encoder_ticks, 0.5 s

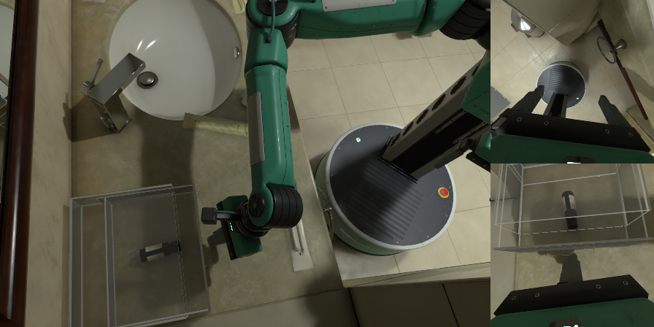R joints 78 53 -85 91 -127 80 -99, 708 -418 40, 39 -32 -87, -64 -77 0, 0. L joints 89 5 -76 120 -84 103 -65, 341 -68 177, 0 0 -100, 0 -100 0, 110. Torso joints 547. Camera 797 -354 756, -35 -14 -92, -56 82 9
2935,2655,1081,3084,600,2953,922,0,3055,2110,1187,3411,1090,3222,1308,110,547

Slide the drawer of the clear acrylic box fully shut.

2938,2644,1085,3011,608,2920,869,0,3055,2110,1187,3412,1090,3222,1308,110,547
